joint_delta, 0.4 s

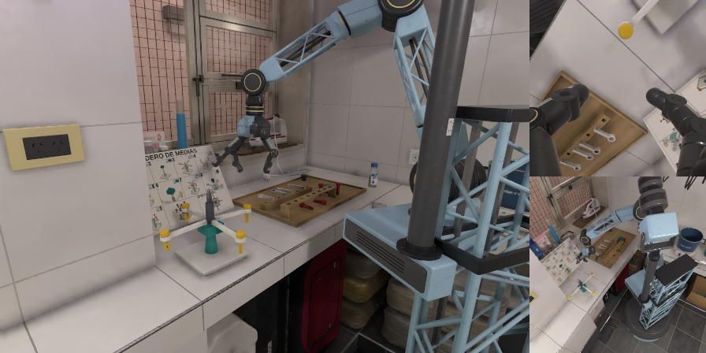R joints -4 20 48 110 -16 56 -6, 470 405 249, -1 3 -100, 42 91 3, 69, tips 0 -47 176, 30 124 157, 0 45 178, -30 125 157. Torso joints 501. Base. Camera -502 727 503, 90 -34 -27, -35 -94 1

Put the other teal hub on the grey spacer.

R549482413521525481623502t500499500i500500500m500501500r500500500 B500500500
